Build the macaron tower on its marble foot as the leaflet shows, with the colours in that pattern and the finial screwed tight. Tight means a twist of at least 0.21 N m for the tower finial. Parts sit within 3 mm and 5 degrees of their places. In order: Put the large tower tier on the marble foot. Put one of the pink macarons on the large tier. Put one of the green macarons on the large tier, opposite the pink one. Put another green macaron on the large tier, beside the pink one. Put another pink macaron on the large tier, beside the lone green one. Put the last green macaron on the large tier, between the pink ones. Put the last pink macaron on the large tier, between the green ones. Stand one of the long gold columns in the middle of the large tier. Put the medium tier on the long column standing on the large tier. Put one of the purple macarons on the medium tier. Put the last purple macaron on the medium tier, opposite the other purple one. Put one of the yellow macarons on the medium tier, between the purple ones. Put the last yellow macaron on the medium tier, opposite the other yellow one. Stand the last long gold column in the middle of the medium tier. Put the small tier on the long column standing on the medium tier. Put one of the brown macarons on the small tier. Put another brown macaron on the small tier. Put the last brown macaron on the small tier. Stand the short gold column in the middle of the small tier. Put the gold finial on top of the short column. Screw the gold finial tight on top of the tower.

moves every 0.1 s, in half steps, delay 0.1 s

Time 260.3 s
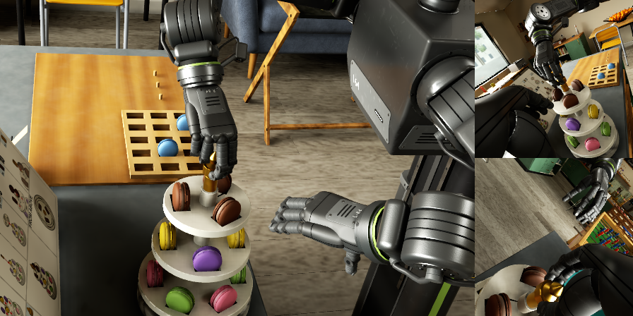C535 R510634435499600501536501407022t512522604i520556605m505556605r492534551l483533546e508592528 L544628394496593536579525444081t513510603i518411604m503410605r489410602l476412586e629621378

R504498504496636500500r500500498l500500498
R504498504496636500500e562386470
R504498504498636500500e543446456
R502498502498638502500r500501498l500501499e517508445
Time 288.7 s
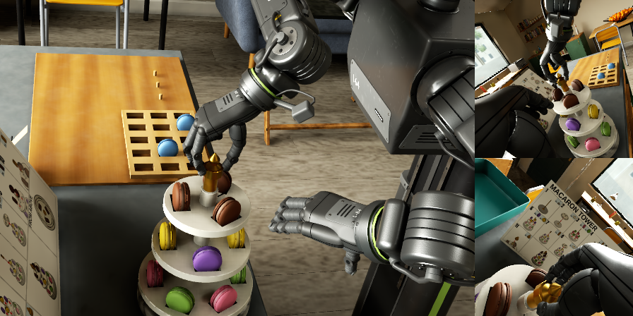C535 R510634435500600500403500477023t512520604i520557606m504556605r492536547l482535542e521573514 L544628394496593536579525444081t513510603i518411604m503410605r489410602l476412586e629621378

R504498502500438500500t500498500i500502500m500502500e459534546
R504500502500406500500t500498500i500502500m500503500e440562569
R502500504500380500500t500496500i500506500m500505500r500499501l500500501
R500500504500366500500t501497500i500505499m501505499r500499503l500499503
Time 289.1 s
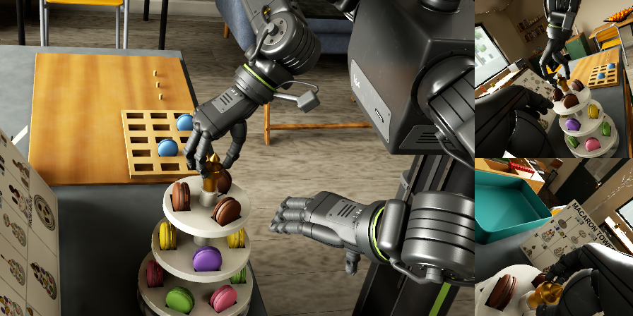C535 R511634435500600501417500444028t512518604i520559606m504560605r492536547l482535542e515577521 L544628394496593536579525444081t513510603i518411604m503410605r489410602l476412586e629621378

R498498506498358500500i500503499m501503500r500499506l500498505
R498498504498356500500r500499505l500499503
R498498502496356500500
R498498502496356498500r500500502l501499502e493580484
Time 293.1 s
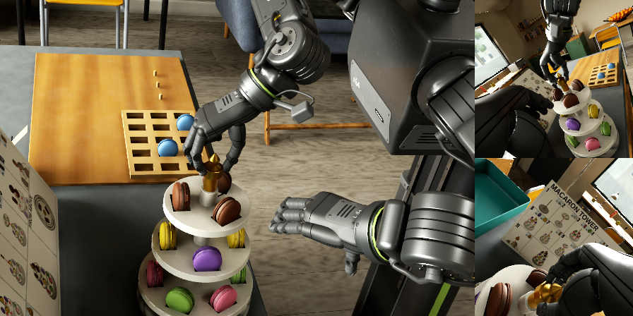C535 R510634435500600500402500482022t512520604i520555605m505556605r492535548l482534543e521573515 L544628394496593536579525444081t513510603i518411604m503410605r489410602l476412586e629621378

Rt503510497i499496499m499494498
Rt503510498
Rt502510498m500494498
Rt501508498i500496499m500496498
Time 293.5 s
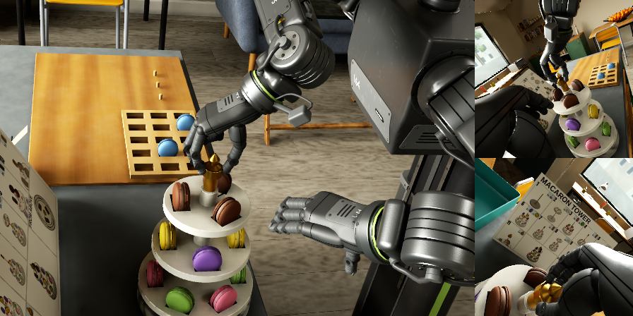C535 R510634435499600500401499488023t513520604i520555605m505556605r492536547l482535542e523572512 L544628394496593536579525444081t513510603i518411604m503410605r489410602l476412586e629621378

R504498502500496500500t500503500i500499500m500499500
R504498502500488500500t500499500i500501500m500501500
R504500502500464500500t500499500i500502500m500501500e479512525
R502500502500438500500t500498500i500502500m500502500e459526546
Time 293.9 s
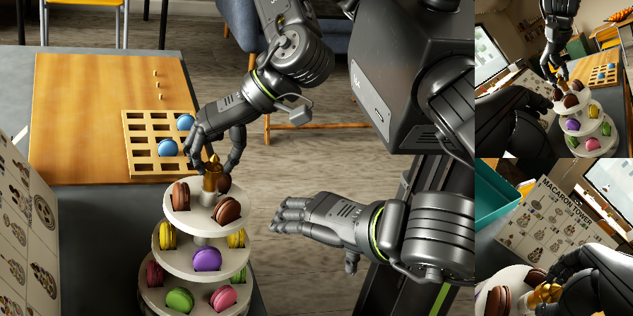C535 R510634435500600500401500485025t513519605i520557605m505557606r492536547l482535542e522572512 L544628394496593536579525444081t513510603i518411604m503410605r489410602l476412586e629621378

R502500502500412500500t500498500i500502500m500502500e440550569
R502498504500394498500t500496500i500503500m500504500
R502498504500384500500t500498500e447548579
R500498504498380500500
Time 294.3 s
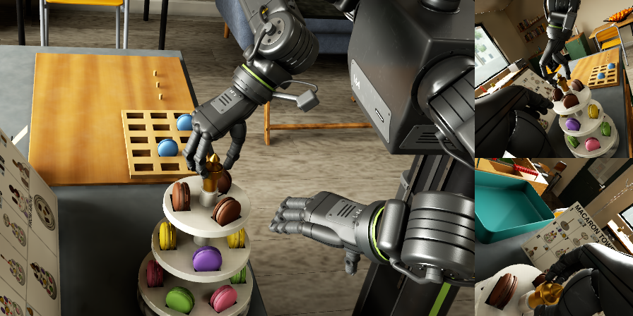C535 R511634435500600501419501441031t513516605i520559605m505560606r492536547l482535542e515577521 L544628394496593536579525444081t513510603i518411604m503410605r489410602l476412586e629621378

R502498504498378500500i500502500m500502500r500500503l500499503
R500498504498378500500r500499503l500499502
R500498502498376498500r500499506l501498505
R500498502496376498500i500501500l500499502
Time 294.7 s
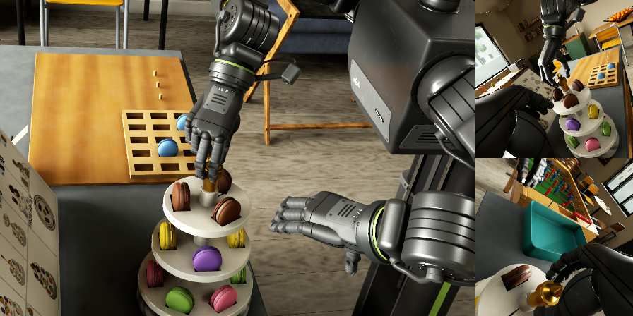C535 R511634435500600502474501404034t513516605i520562605m505563606r492535550l482534545e508586532 L544628394496593536579525444081t513510603i518411604m503410605r489410602l476412586e629621378

R500498502496376498500l501498503
R500500502496378498500r500500502l500499502e507556454
R502500502498380498500r500500502e520520435
R504498502498390498500e529490424
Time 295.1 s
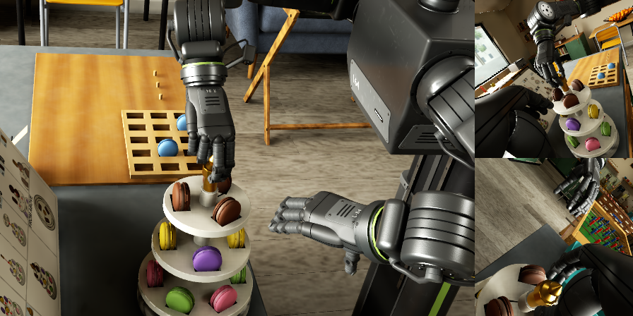C535 R510635435500600501540501408034t513516605i520562605m505563606r492534554l482532548e506598530 L544628394496593536579525444081t513510603i518411604m503410605r489410602l476412586e629621378

R504496500496422500500l500500501
R504496502496456500500r500499501
Rl500500501
hold
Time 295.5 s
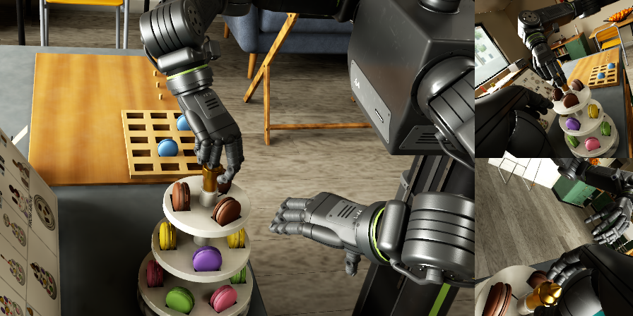C535 R511634435501600500574499432034t513516605i520562605m505563606r492534555l482532549e510597521 L544628394496593536579525444081t513510603i518411604m503410605r489410602l476412586e629621378

hold
hold
Rt500505500i500495500m501494500
hold
Rt500505500i500495500m500494500
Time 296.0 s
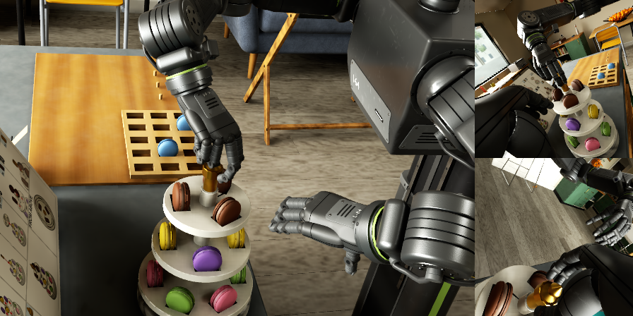C535 R511634435500600500574499433033t513516605i520562605m505562606r492533556l482532550e510597520 L544628394496593536579525444081t513510603i518411604m503410605r489410602l476412586e629621378

Rt500502500i500495500m500494499
Rt500499500i500495500m500494499
Ri500497500m500499499
Rt500507498i499498499m500497498r500500499
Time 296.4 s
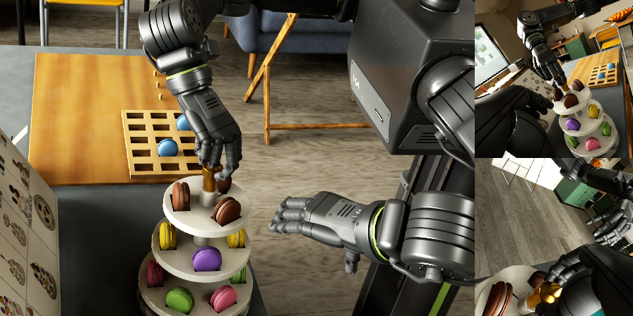C535 R511634435500600500574499433025t513519605i521556606m506556606r492533556l482532550e510597520 L544628394496593536579525444081t513510603i518411604m503410605r489410602l476412586e629621378

Rt501514497i499497499m499495498r500500498l501501498
Rt501516496i499496498m499494498r500500497
Rt500511498
R502498502500514500500m500494498r500500497l501500498e498488508
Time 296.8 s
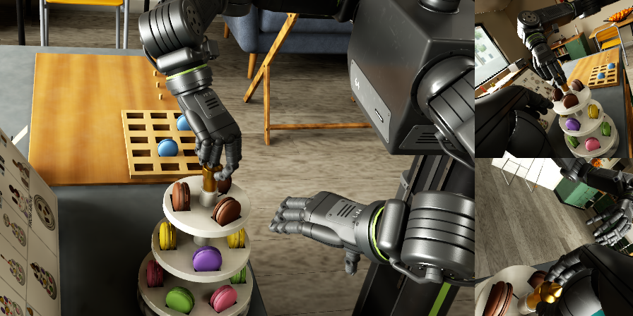C535 R511634435500600500574499433023t513521604i520556605m505556605r492533554l482533548e510597520 L544628394496593536579525444081t513510603i518411604m503410605r489410602l476412586e629621378

R502498502500542500500i499495499
R502498502500574500500r500500498l500500498
R502498502500600500500t501511497r500500498l500500498e490438566
R502498502500614500500t501513497i499494499m500493498r500500498
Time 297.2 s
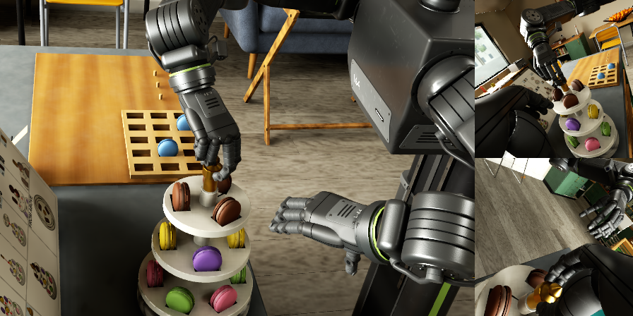C535 R511635435500600500561500421023t513521604i520556605m505556605r492533551l483533546e509595525 L544628394496593536579525444081t513510603i518411604m503410605r489410602l476412586e629621378

R502498502498622500500t501514496r500500498l500500498
R502498502498624500500t501515496i499493498m500492497r500501498
R502498504498626500500l500501499e561372484
R502498504498626500500e552416467
